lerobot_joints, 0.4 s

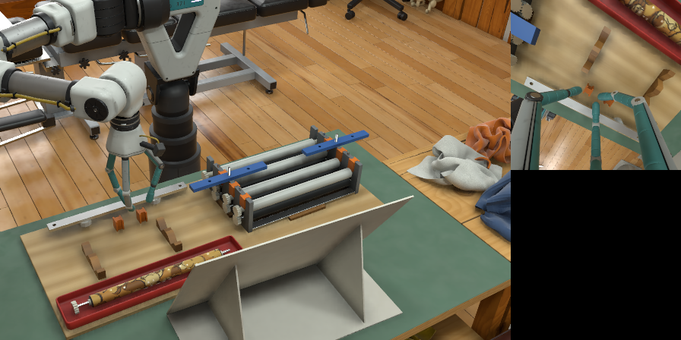R joints 98 73 -90 114 -90 91 -49, 451 -307 67, 0 0 -100, 0 -100 0, 27, tips 0 -38 200, 10 5 199, -10 6 199. Torso joints 248. Base. Camera 1524 -677 958, -69 44 -58, 51 86 4
{"j1.pos": 98.5, "j2.pos": 72.9, "j3.pos": -90.0, "j4.pos": 114.0, "j5.pos": -89.8, "j6.pos": 90.8, "j7.pos": -49.1, "grip.pos": 16, "thumb_x.pos": 0.0, "thumb_y.pos": -38.0, "thumb_z.pos": 199.8, "index_x.pos": 9.6, "index_y.pos": 5.5, "index_z.pos": 199.2, "middle_x.pos": -9.6, "middle_y.pos": 5.6, "middle_z.pos": 199.2, "t1.pos": 248.0, "forward.pos": 0.0, "left.pos": 0.0, "turn_left.pos": 0.0}

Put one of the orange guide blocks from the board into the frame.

{"j1.pos": 97.7, "j2.pos": 72.8, "j3.pos": -90.4, "j4.pos": 114.1, "j5.pos": -90.4, "j6.pos": 89.9, "j7.pos": -49.4, "grip.pos": 10, "thumb_x.pos": 0.0, "thumb_y.pos": -38.1, "thumb_z.pos": 199.8, "index_x.pos": 3.0, "index_y.pos": 1.9, "index_z.pos": 198.2, "middle_x.pos": -3.3, "middle_y.pos": 1.2, "middle_z.pos": 198.3, "t1.pos": 248.0, "forward.pos": 0.0, "left.pos": 0.0, "turn_left.pos": 0.0}
